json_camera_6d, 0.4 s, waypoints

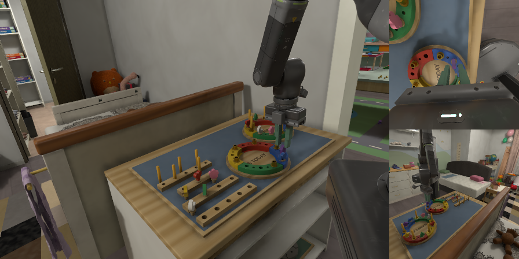R 284 41 762, 9 92 39, 65 24 -72, 21. Base. Camera 439, -9 -92 -39
{"arm": {"position": [0.284, 0.041, 0.762], "rotation": [0.757, -0.315, 0.573, 0.648, 0.243, -0.722], "gripper": 0.021}, "base": [0.000, 0.000, 0.000]}

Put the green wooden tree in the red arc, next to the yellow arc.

{"arm": {"position": [0.216, 0.042, 0.718], "rotation": [0.676, -0.339, 0.654, 0.732, 0.205, -0.650], "gripper": 0.021}, "base": [0.000, 0.000, 0.000]}
